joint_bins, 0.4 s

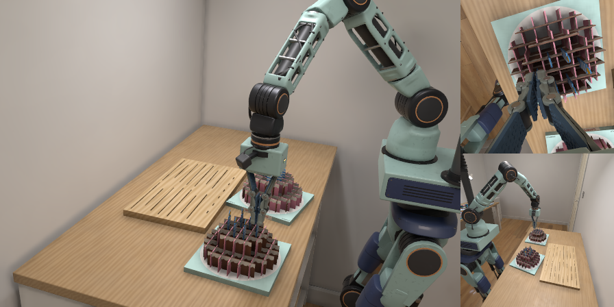R joints -19 40 37 101 -31 50 -15, 378 361 139, 0 0 -100, 100 -9 0, 1. Torso joints 432. Base. Camera 212 1281 669, 24 -90 -37, -96 -28 6

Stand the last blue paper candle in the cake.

128 128 128 128 128 128 128 30 128 128 128 128
